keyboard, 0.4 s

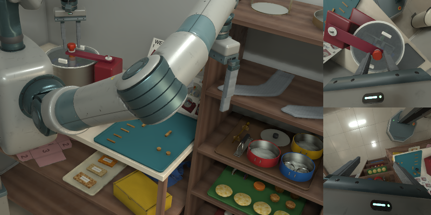R 154 516 900, 0 100 0, -60 0 80, 128. L -347 721 1619, 0 100 0, -96 0 -30, 48. Base. Camera 1012, 4 53 85, 100 -7 0

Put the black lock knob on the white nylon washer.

L> d3 r19 s2 q1
